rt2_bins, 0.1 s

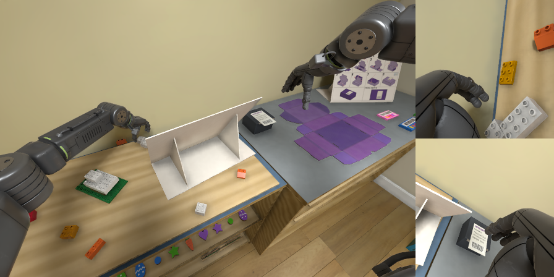R 504 -350 334, 0 0 -100, 100 0 0, 81, tips 13 -10 103, 18 89 104, 3 90 105, -11 90 102, -24 88 86. L 725 158 88, 10 16 -98, -82 57 1, 64, tips 12 -1 104, 20 -77 105, 6 -78 105, -9 -34 55, -18 -32 50. Base. Head -12 43. Camera 136 -18 567, 72 -15 -68, -20 -98 0

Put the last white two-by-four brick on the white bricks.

0 128 128 128 128 128 128 0 128 128 128 128 128 128 128 128 128 128 128 128 128 128 128 129 127 127 128 128 128 52 128 128 128 128 128 128 128 128 128 128 128 128 128 128 128 128 128 128 128 128
